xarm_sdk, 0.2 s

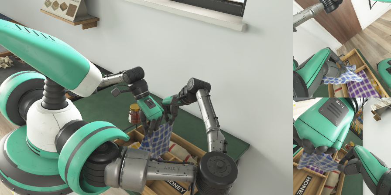R 448 -122 260, 1 0 -100, 4 100 0, 0, tips 14 37 125, 16 52 126, 7 45 63, -10 43 56, -22 42 51. L 333 -122 260, -1 0 -100, 0 100 0, 0, tips 15 -38 125, 16 -53 126, 6 -45 63, -10 -43 56, -22 -42 51. Base. Camera -246 -644 888, 62 58 -52, 70 -71 5
right.set_servo_cartesian([448.2, -122.0, 259.6, -179.8, 0.6, 177.9])
right.set_gripper_position(0)
right.move_thumb(14.5, 37.4, 125.0)
right.move_index(16.5, 51.9, 125.8)
right.move_middle(6.6, 44.8, 62.9)
right.move_ring(-10.0, 43.1, 55.8)
right.move_little(-21.9, 41.8, 51.0)
left.set_servo_cartesian([332.7, -122.3, 260.5, -179.8, -0.5, -179.9])
left.set_gripper_position(0)
left.move_thumb(15.1, -38.1, 124.8)
left.move_index(16.4, -52.8, 126.0)
left.move_middle(6.1, -44.8, 62.6)
left.move_ring(-10.1, -43.2, 55.9)
left.move_little(-21.9, -41.5, 50.8)
base.move(0.0, 0.0, 0.0)

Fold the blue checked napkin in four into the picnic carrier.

right.set_servo_cartesian([447.5, -127.0, 258.2, -179.8, 0.6, 177.9])
right.set_gripper_position(3)
right.move_thumb(16.5, 57.5, 117.5)
right.move_index(20.4, 31.5, 116.9)
right.move_middle(6.6, 44.8, 62.8)
right.move_ring(-10.2, 43.4, 55.7)
right.move_little(-21.5, 41.6, 51.2)
left.set_servo_cartesian([332.2, -126.2, 259.1, -179.8, -0.5, -179.9])
left.set_gripper_position(3)
left.move_thumb(17.0, -58.3, 117.1)
left.move_index(20.3, -31.9, 117.0)
left.move_middle(6.1, -44.8, 62.4)
left.move_ring(-10.1, -43.3, 55.5)
left.move_little(-21.5, -41.5, 50.8)
base.move(0.0, -0.1, 0.0)
